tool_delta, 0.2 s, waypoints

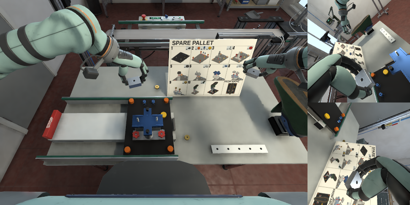R 376 372 371, 20 91 36, -87 -1 50, 36, tips 12 16 104, 20 65 105, 5 64 105. L -61 332 295, 0 100 1, -95 0 -31, 35, tips 12 -13 105, 20 -60 106, 5 -60 105. Base. Head 0 54. Camera 654, 0 84 54, 100 0 0

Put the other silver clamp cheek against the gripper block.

R500500500500500500485t500510498i500498499m499492498 L545483510500501516485t501482497i499509498m500508498
